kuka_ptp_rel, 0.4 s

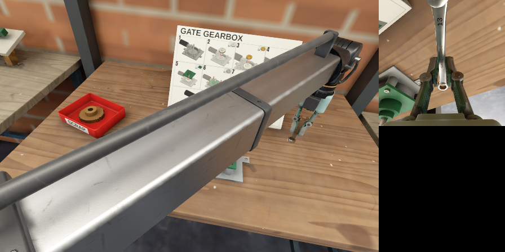R joints 8 90 244 244 -2 -95 -10, 971 -142 92, -8 -2 -100, 3 -100 2, 12. Torso joints 682. Base. Camera 384 -172 512, 59 44 -68, 64 -76 6

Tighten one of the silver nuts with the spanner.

PTP_REL {A1 -3.69, A2 0.79, A3 -12.0, A4 -12.0, A5 -4.35, A6 2.65, A7 -46.51}
GRIP(0.0)
